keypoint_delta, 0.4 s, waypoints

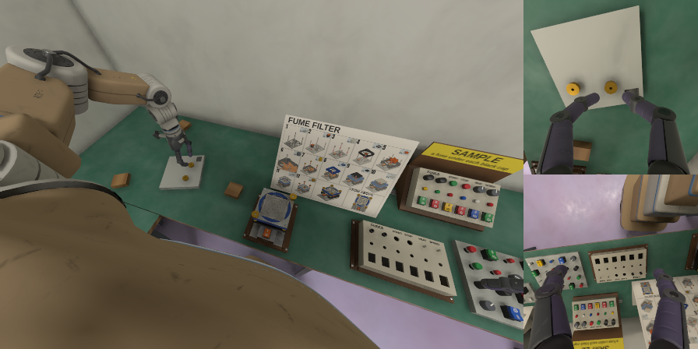R 441 333 -19, 0 100 0, -88 0 47, 126, tips 0 -74 146, 0 74 147. L -317 575 483, 0 100 0, 10 0 100, 33, tips 0 25 146, 0 -25 147. Base. Head 28 55. Camera 645, 0 82 57, 100 0 0

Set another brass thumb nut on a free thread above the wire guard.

R500500500i500500500 L499525499499499498501500507t500500500i500501500 B500500500
